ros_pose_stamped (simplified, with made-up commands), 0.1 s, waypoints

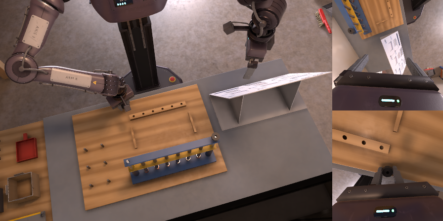R 314 -145 47, 1 0 -100, 34 -94 0, 29. L 467 296 472, -1 0 -100, -91 41 0, 110. Base. Camera 874 -51 1216, -38 7 -92, 26 97 -3
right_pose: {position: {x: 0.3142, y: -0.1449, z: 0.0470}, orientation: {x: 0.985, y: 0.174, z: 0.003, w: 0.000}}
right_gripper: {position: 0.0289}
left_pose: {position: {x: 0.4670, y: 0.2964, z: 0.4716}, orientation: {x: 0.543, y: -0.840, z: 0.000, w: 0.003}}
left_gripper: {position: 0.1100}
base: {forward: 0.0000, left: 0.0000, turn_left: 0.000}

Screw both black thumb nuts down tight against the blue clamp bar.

right_pose: {position: {x: 0.3555, y: -0.1455, z: 0.1070}, orientation: {x: 0.961, y: 0.276, z: 0.002, w: -0.001}}
right_gripper: {position: 0.0000}
left_pose: {position: {x: 0.4837, y: 0.2816, z: 0.4616}, orientation: {x: 0.732, y: -0.681, z: 0.000, w: 0.004}}
left_gripper: {position: 0.0667}
base: {forward: 0.0000, left: 0.0002, turn_left: 0.000}
